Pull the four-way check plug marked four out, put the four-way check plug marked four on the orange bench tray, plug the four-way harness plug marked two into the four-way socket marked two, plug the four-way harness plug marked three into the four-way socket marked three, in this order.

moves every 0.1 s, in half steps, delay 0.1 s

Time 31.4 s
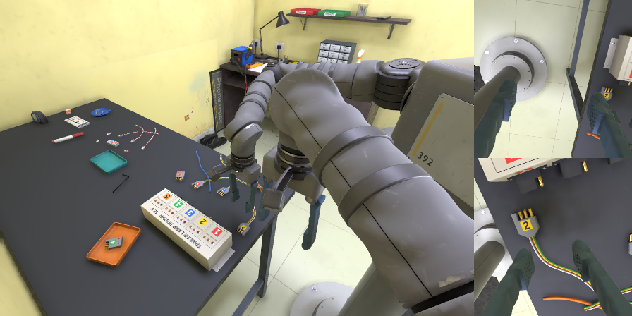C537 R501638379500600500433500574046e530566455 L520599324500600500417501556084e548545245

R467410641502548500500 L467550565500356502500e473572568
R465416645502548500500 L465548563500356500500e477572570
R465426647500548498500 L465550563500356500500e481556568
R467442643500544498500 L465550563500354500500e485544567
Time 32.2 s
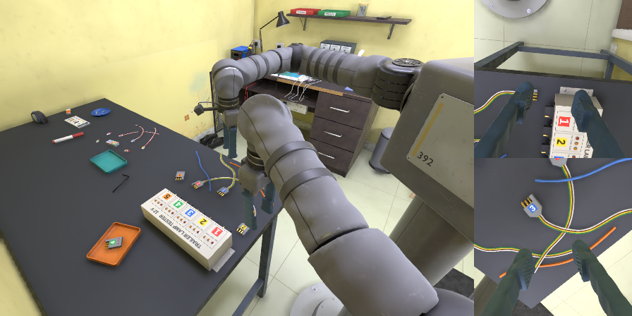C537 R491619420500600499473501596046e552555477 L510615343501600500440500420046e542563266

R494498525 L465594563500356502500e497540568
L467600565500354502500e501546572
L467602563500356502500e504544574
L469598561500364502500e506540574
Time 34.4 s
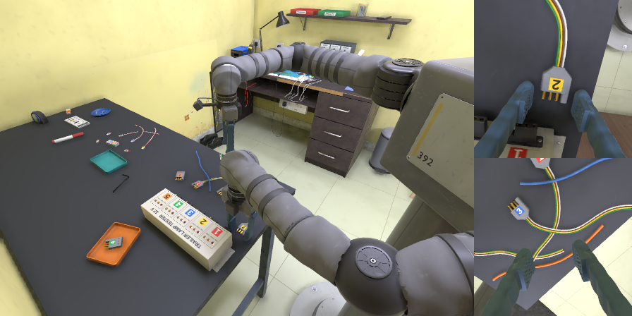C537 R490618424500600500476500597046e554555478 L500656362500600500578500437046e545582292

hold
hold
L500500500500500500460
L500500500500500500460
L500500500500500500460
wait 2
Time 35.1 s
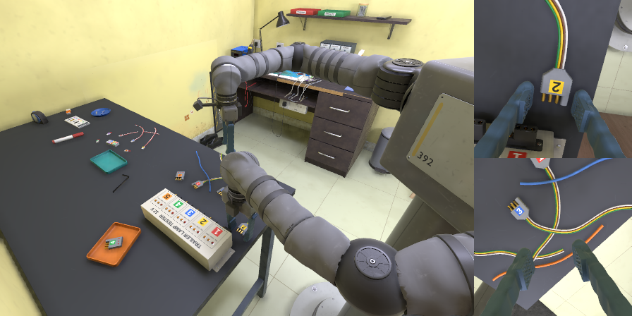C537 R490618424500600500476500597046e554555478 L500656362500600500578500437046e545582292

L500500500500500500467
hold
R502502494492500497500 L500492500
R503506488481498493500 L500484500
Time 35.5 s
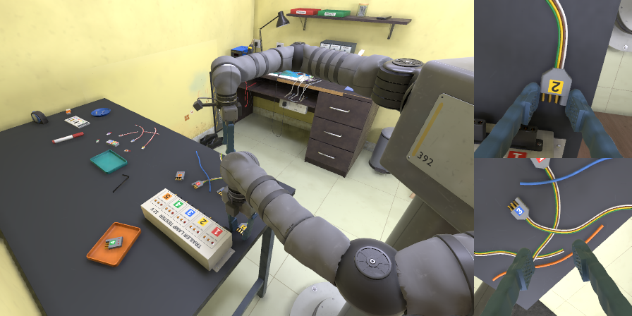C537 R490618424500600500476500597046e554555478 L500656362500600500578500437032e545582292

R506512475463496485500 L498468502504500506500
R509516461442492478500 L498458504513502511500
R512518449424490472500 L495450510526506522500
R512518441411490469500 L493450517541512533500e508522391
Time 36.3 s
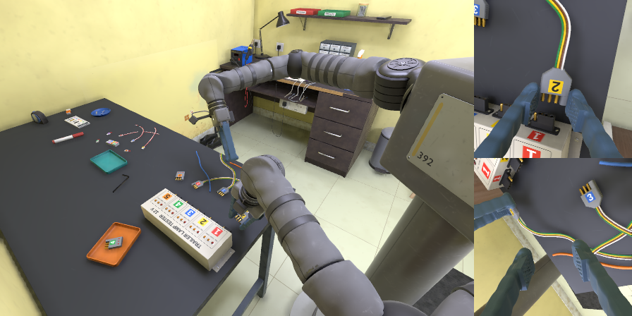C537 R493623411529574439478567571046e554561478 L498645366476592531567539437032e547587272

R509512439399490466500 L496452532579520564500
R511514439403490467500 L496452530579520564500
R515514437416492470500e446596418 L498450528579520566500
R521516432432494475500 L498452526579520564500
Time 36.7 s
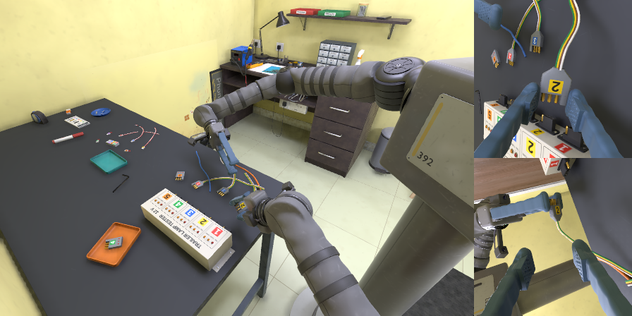C537 R495625402543528414491596527046e545574469 L498638372457561567542579455032e562607256

R527516432455496483500 L500454522573516561500
R529516434473498490500 L499460518566514553500
R528516444 L497468510553508544500
R523512456 L494478504541506533500
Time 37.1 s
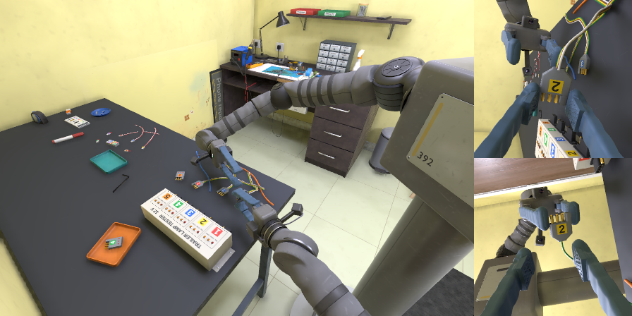C537 R499628391546502411499600502046e541585460 L498631376453518586512598486032e576619251

R516508471 L494488498
R509504485498500500500
hold
L498498500502500502500
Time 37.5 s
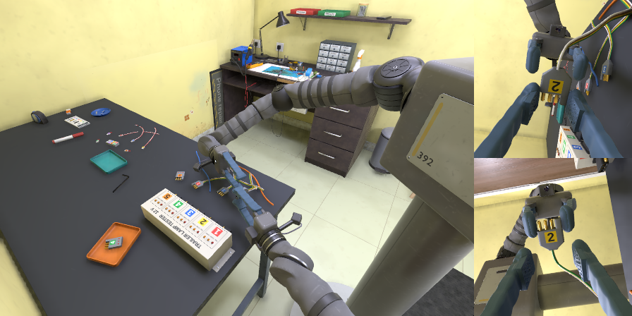C537 R501629387546500411500600500046e542587460 L498629376453501588501600499032e570612249

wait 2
L500500500
hold
R504500494
R507498485
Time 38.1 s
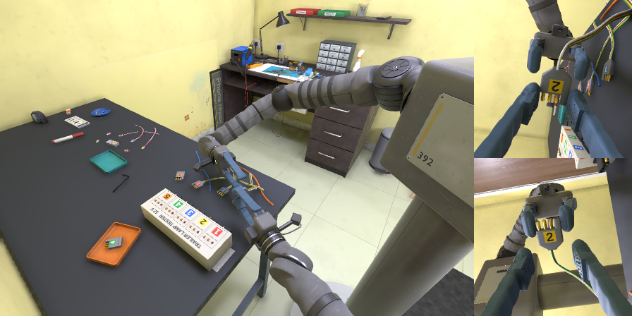C537 R502629387546500411500600500046e542587460 L497629376453500588500600500032e570612249

R514498471500498500500
R521496462
R519498462
R516498471
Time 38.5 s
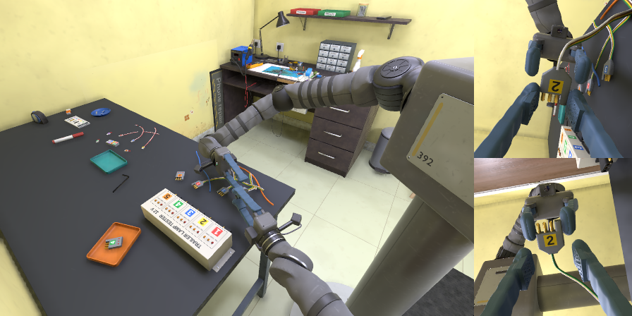C537 R503629383547500412500600500046e542587460 L497629376453500588500600500032e570612249

R511500481
hold
hold
hold
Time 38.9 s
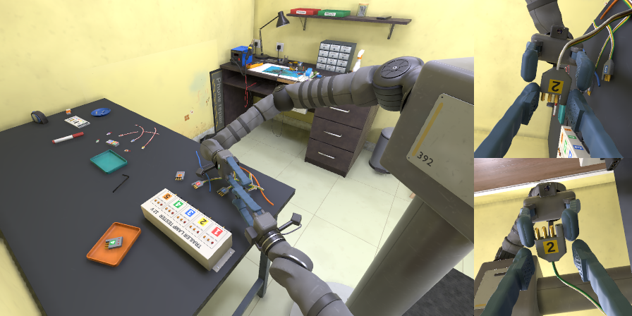C537 R505629380547500412500600500046e543587461 L497629376453500588500600500032e570612249

hold
R500500500500500498460
R500500500500500498460
R500500500500500500460
R500500500500500500500
hold
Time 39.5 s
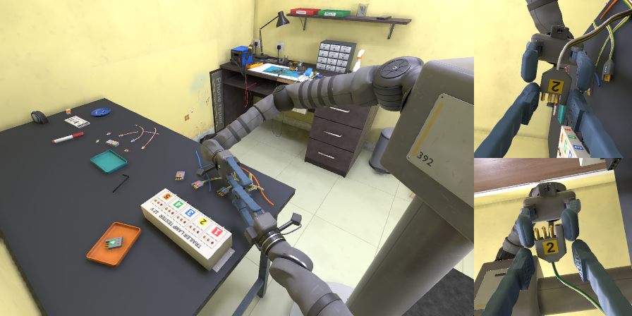C537 R505629379547500412500600500039e543587461 L497629376453500588500600500032e570612249

R500500500500500500490
R500500500500500500490
R500500500500500500490
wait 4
L500500500500500500514
hold
hold
hold
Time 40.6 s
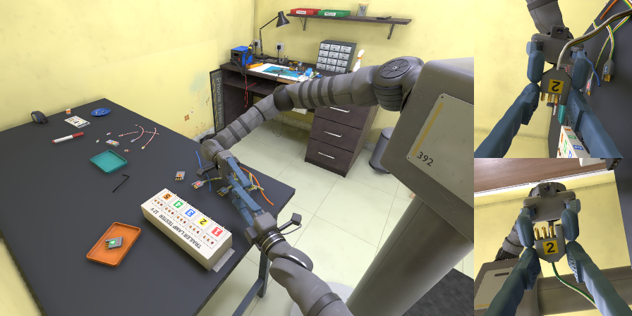C537 R505629379547500412500600500032e543587461 L497629376453500588500600500032e570612249

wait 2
R498500502 L502500498
L505500492
R496500506502500502500 L512500479498500500500
R493502509506498506500 L519498462492502499500
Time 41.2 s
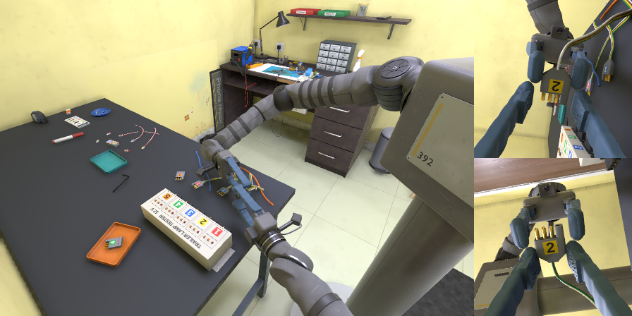C537 R505629380547500412500600500032e543587461 L498629376453500588500600500046e570612248

R489506511515496513500 L524496446483502493500
R485514511528492524500 L525494432469504488500
R483520509543488535500 L528490424454506481500e518458424
R479528508558484548500 L526486418440510478500e488420425
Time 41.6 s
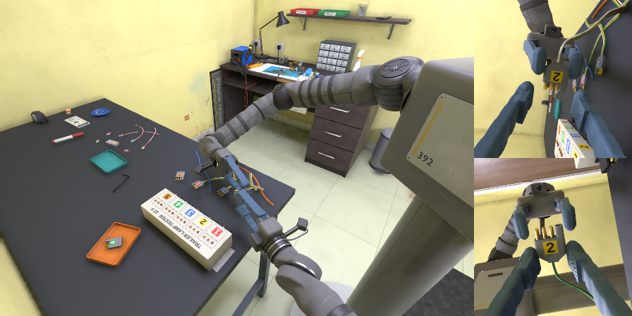C537 R504629381548507413495600506032e542585461 L501629369454507588503600493046e574611241

R475532508566482555500 L522484414430510473500e456376429
R471534508573480561500 L519484410424512472500e433342443
R469534508575480564500 L521484410419512470500e421320462
R467532509575480564500 L521482408417512468500
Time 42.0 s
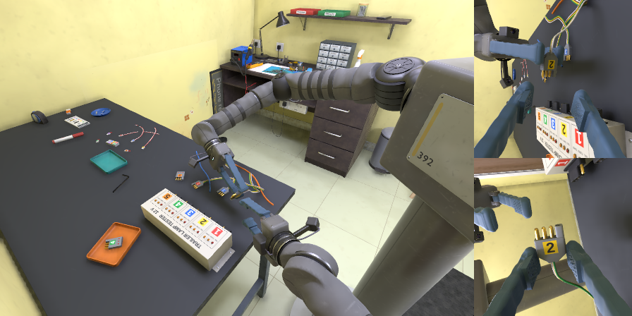C537 R501634382549546426469589534032e540576464 L504626357461541583513591461046e571597230

R467530511575480564500 L521482406415512468500
R465528511573480565500 L521480404415510468500
R465528509573480565500e468448476 L521478404415510468500
R464528507569482561500 L521476404415510466500
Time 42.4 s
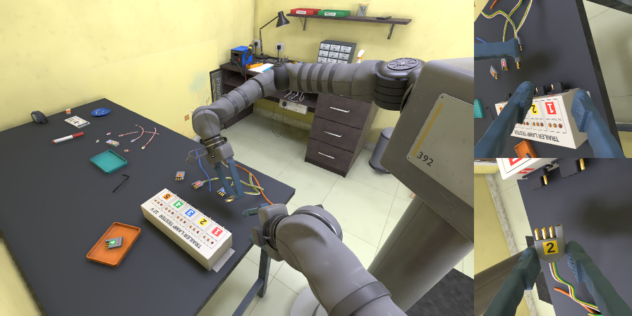C537 R496639384534584457440554558032e538567464 L507624343474576560522565427046e560571229

R462530501562484555500 L519474406417510468500
R463536493550486544500 L517474412423510470500
R465540483537490533500 L516476425434508475500
R468542476 L512482443450506480500
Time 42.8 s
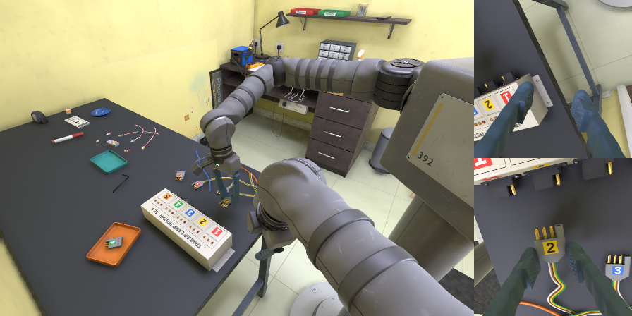C537 R491644384509599490424513563032e532562458 L510621329490597524525526407046e552547238

R474538474 L507488461465504487500
R480528477504498504500 L502492478479502492500
R487518483
R491508491
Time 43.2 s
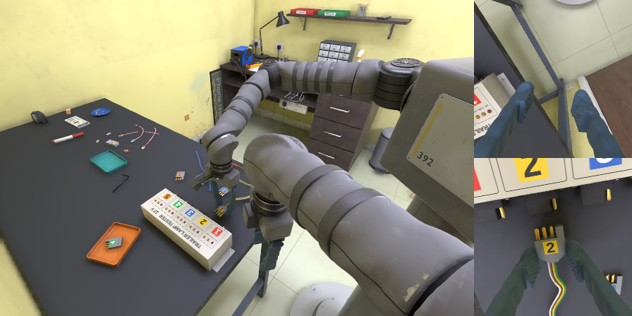C537 R487650380501600500422501562032e527563450 L512618322499600502523502403046e549537247

hold
L500500500
hold
hold
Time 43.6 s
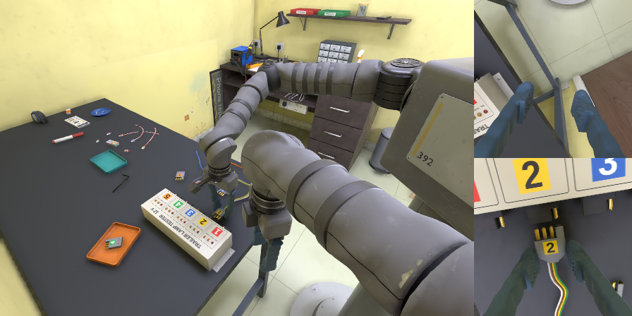C537 R486651379500600500421500562032e526564449 L512618321500600500523500403046e549536248

R498500496500500502500
R495500492
R493500490
R493500490
R491500491
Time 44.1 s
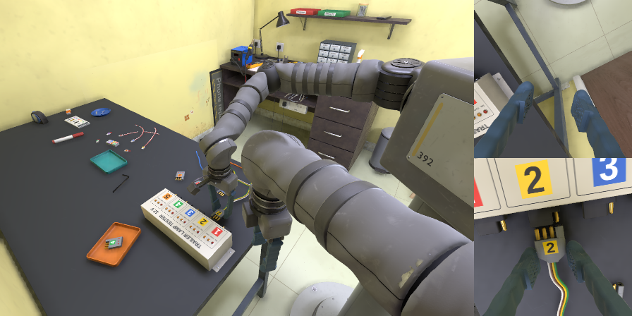C537 R485651378500600500421500562032e525564448 L512618321500600500523500403046e549536248

R491498489500500502500
R489498485
R485496483
R487496485498498502500
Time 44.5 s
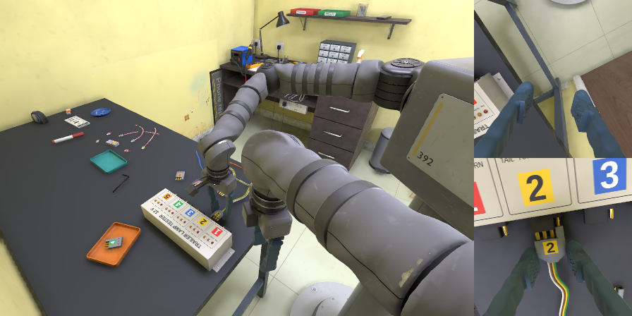C537 R484651377499600501421499562032e525564447 L512618321500600500523500403046e549536248

hold
R496498494498500502500
R500500500
R500500500500502500500
hold
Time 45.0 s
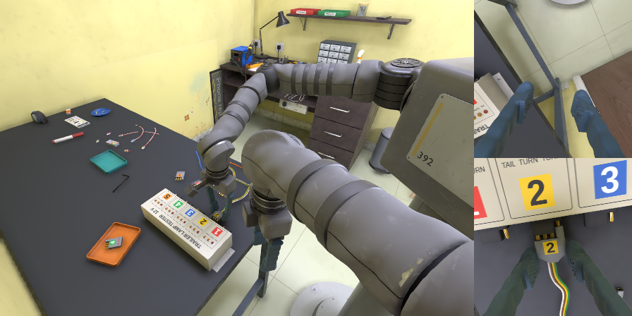C537 R484651377499600501421499562032e524564446 L512618321500600500523500403046e549536248

hold
R500500500500500500500
hold
hold
R500500500500500500510
R500500500500500500507
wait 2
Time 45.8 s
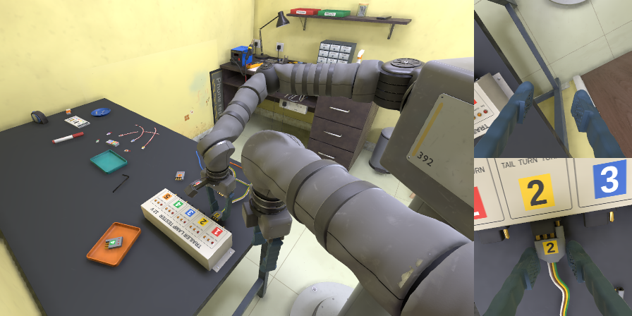C537 R484651377499600501421499562032e524564446 L512618321500600500523500403046e549536248

hold
hold
hold
R504500506
R511500513498502500500
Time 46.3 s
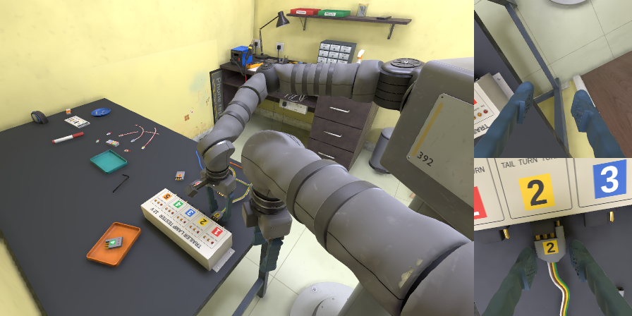C537 R484651377499600501421499562039e524564446 L512618321500600500523500403046e549536248

R515500519
R518500521498504498500
hold
R509500509
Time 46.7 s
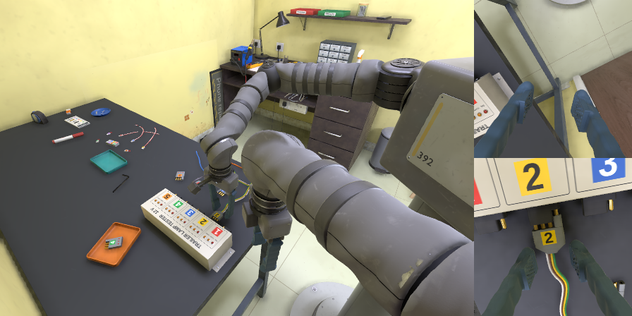C537 R486651379499600500422500563039e526564449 L512618321500600500523500403046e549536248

R504500504
R502500502502500500479
hold
hold
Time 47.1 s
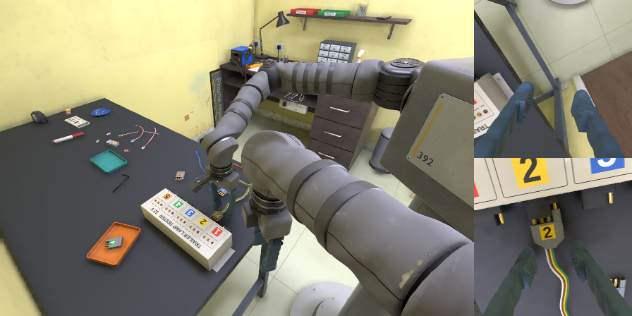C537 R487651380500600500423500563039e527564450 L512618321500600500523500403046e549536248

R500500498500500500500
hold
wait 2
R496498494
R491498491498500502500
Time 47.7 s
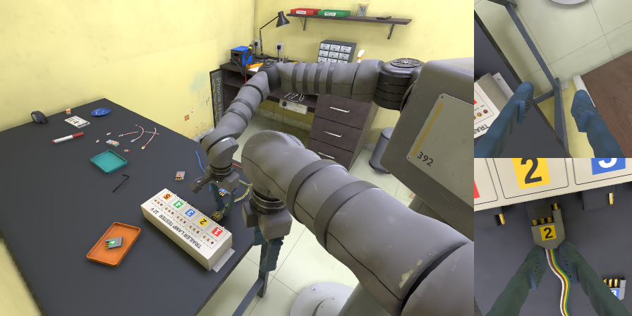C537 R487651380500600500423500563018e526564450 L512618321500600500523500403046e549536248

R485496483498498502500
R482494479498498504500
R478492474496500504500
R476492470496504506500
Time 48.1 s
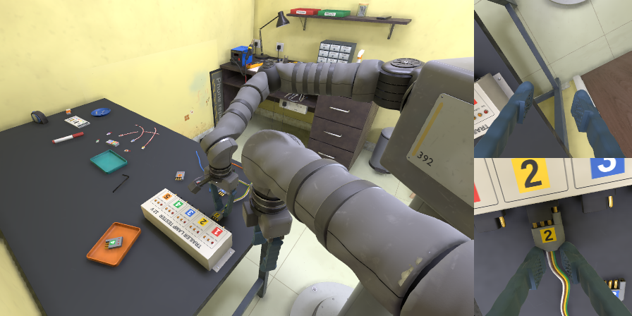C537 R486651379500600500423500563019e526564449 L512618321500600500523500403046e548536248

R477490468496506506500
R477490466494506506500
R480490469494504506500 L498502498
R480490473494502506500
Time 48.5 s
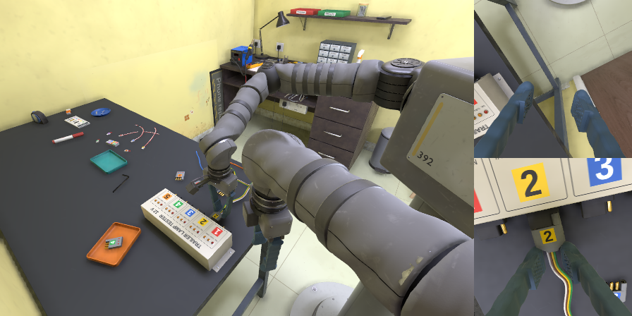C537 R485651378500600501425499566020e525564447 L512618321500600500523500403046e548536248

hold
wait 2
R482492479496496506512
R487492485496494504500
R494488494496492502500
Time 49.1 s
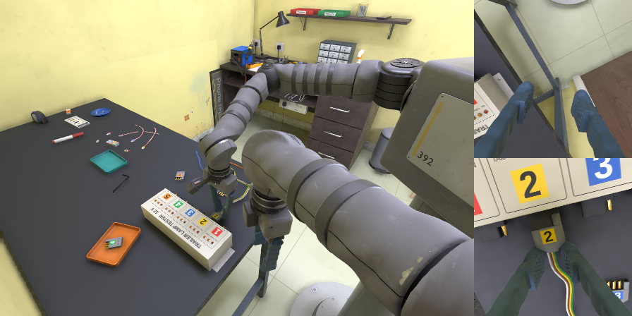C537 R485651378500600501426499568020e525564447 L512618321500600500524500403046e549536248

R500480506498492500500 L500500498
R506468526 L500500498
R516466557500500498514
R513466591500506500500
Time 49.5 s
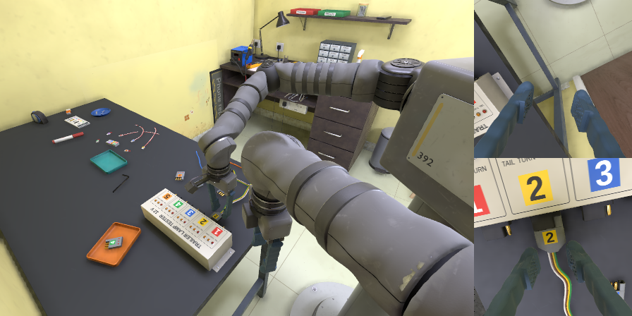C537 R485648377499600500424499565032e525563448 L512618321500600500524500403046e549536248

R509472614500510500500 L500500500
R504484630500512500500
R502494630500514498500
R500502608 L500500500
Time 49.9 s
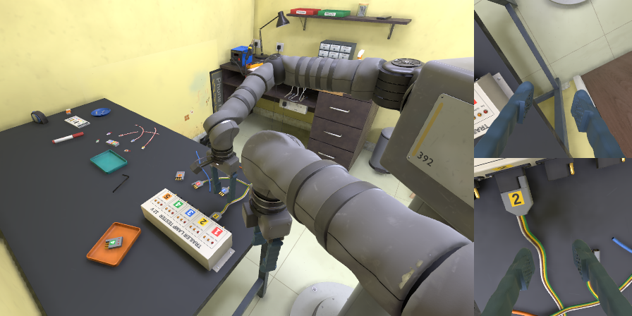C537 R487644393499600500426499568046e533560460 L512618321500600500523500403046e549536248

R500506580502508498500
R500504548
hold
R501502510
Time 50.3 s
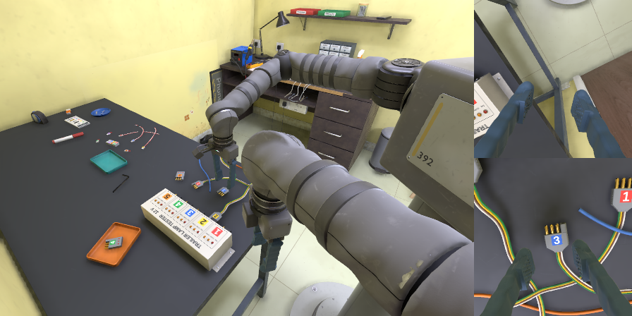C537 R487644407500600500430500571046e541559468 L512618321500600500523500403046e549536248

hold
hold
hold
R500514500
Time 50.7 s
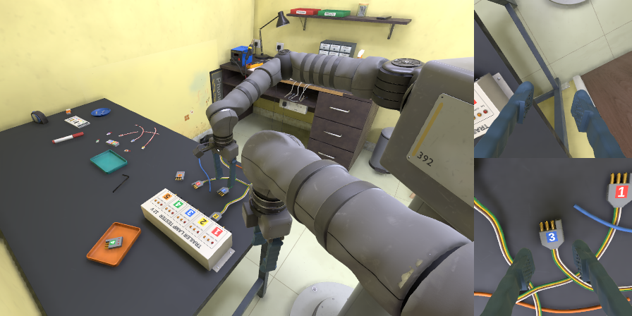C537 R487644409500600500430500571046e541559468 L512618321500600500523500403046e549536248

R500530500
R500552500
R500564500500498500500
R500560500
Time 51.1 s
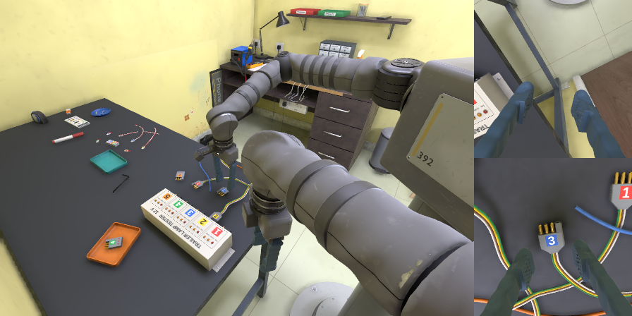C537 R487649409500600501430500571046e541560468 L512618321500600500523500403046e549536248

R500546498
R500526500
hold
hold
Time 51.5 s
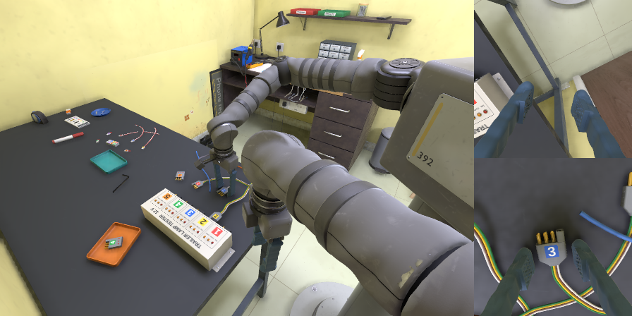C537 R487656409500600501429500571046e540564466 L512618321500600500523500403046e549536248

hold
R500502500
R500504500500500500460
R500504500500500500460
R500504500500500500460
hold
R500504500500500500463
